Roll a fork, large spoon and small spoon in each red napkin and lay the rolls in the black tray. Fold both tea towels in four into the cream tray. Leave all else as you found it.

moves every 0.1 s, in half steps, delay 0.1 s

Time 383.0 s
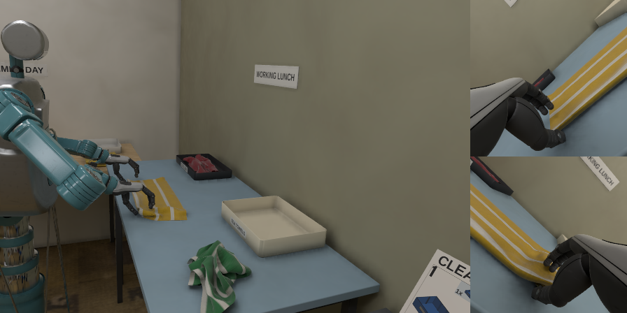C514 R424627563538591516585459534044t515518624i521576625m504576625e406580478 L388628650538591515416541464044t515483624i521424625m504424625e280589661

hold
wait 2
R494488498499498502500 L494488500500502500500
R489476495499494502500e509482493 L488474497501506503500
R485462494497490503500 L486462497500510506500
R487454495495484507500 L488454497499516508500
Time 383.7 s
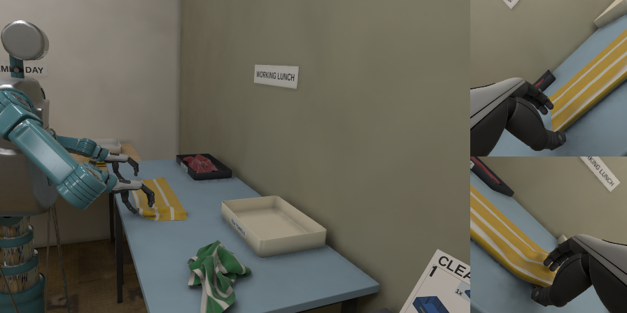C514 R423624562536592516584460537044t515517624i521576626m504576625e408577476 L386624650537592514414540467044t515483624i521424625m504423626e280584664

R494454500494478509500 L499454497499524508500
R500458504493472508500 L510458496500528511500
R504462510493468508500 L521462491500532511500
R502466516493466508500 L528464490500532511500
R501470518493468508500 L535470488499532513500
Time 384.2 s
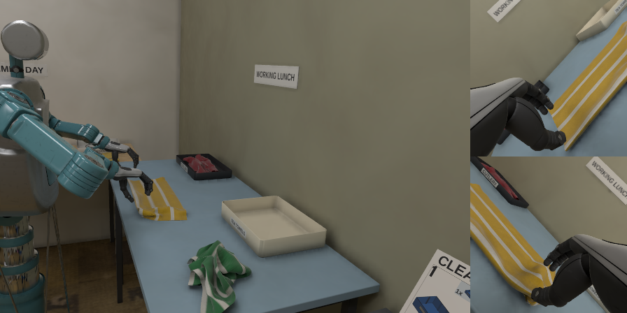C514 R421614563527595517577468556044t515517624i521576626m504576625e411568471 L387614648532595507407533485044t515483624i521424625m504423626e283573674

R501474520493468508500e517452494 L540474486499532513500
R502478522494468509500 L544478483498532510500
R501482524494468509500 L544482481498532510500
R498486525493468508500 L545486479498534510500
R498492525493468508500 L545490479500534511500
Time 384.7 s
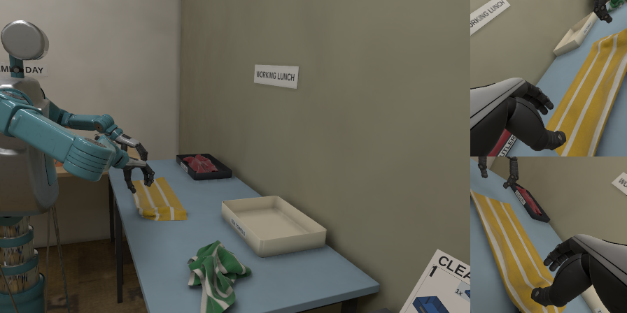C514 R421608569515597517559477578044t515517624i521576626m504576625e415556470 L397608644523597499403523513044t515483624i521424625m504423626e297569679

R498496525493466506500 L544496481501534509500
R498498525492466503500 L542498481503532508500
R496498526493468501500 L541500478504532506500
R496500526493468501500 L542500476504534506500
R493502527493466501500 L542500476505534504500
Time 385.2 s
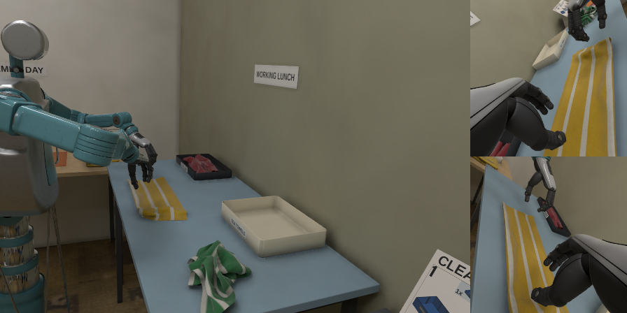C514 R420606575507599513534485593044t515517624i521576626m504576625e418549475 L409606639514599495410514542044t515483624i521424625m504423626e314570677

R494502530493466501500e518462542 L545500475505534504500
R492500531493466501500 L545502473505534504500
R494500532493468501500 L546504471506534507500
R491502533494468500500 L549502470506532507500
R490504535494466500500 L550502468505532504500
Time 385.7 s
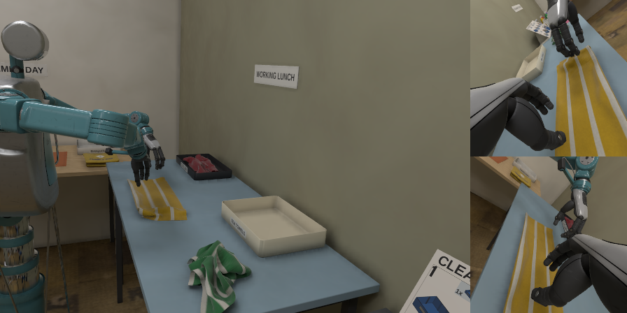C514 R418607583502600508504492600044t515517624i521576626m504576625e423540486 L420607632507600496427508568044t515483624i521424625m504423626e333570671

R489506537491466501500 L550504468505532504500
R489506537491468501500 L550506468505532504500
R489506532494470500500 L546506471505530504500
R491506527496476500500 L538506475505524504500
R494504521497482501500 L529506482504518502500
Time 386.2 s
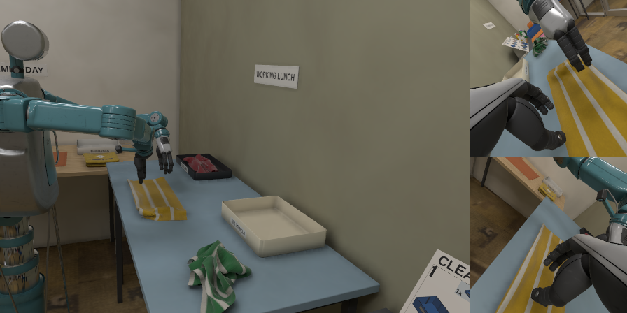C514 R415608592501600502475499597044t515517624i521576626m504576625e424540500 L433608624502600499450502587044t515483624i521424625m504423626e353567658

R493502517499486502500 L521504487502512501500
hold
L503500499
R500502500
hold
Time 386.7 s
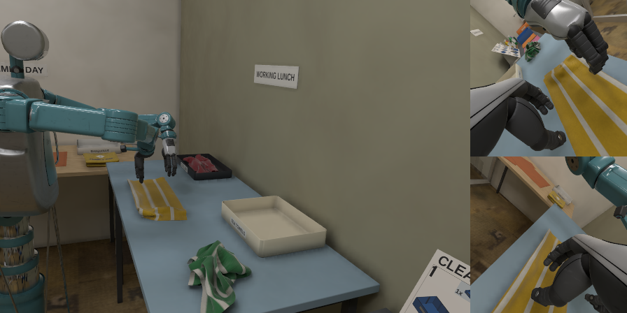C514 R414609595500600501465499594044t515517624i521576626m504576625e423542504 L437609621500600500458500591044t515483624i521424625m504423626e360564651

hold
hold
R498504504 L502506494500502500500
R496512509498500499500 L505512489
R494520515e497502523 L508518481
R492526519500498500500 L506524479
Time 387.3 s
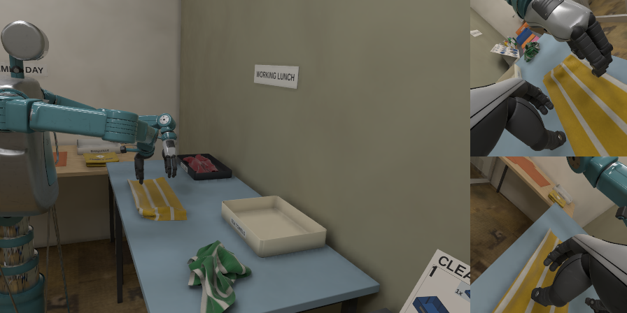C514 R413611597500600500465500594044t515517624i521576626m504576625e423543506 L438610620500600500459500591044t515483624i521424625m504423626e361564650

R491532522501498498500 L508534475500502500500
R491542522 L508544475500504500500
R493548517500498500500 L508550480500504500500
R495550511500498500500 L503552486
R498544506 L502546494500502500500
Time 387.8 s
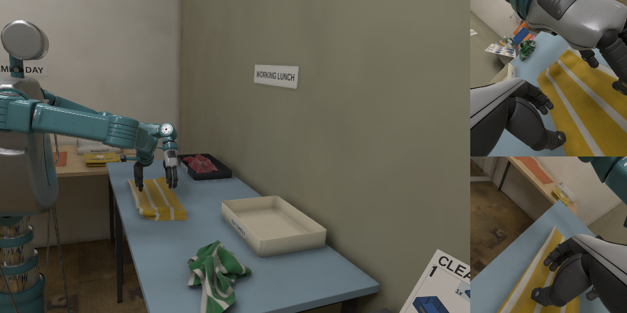C514 R411621601500600500464500593044t515517624i521576626m504576625e422548512 L440621614500600500461500592044t515483624i521424625m504423626e363566643

R499538502 L501538498
R500528500 L500528500
R500520500 L500522500
R500510500
L500504500
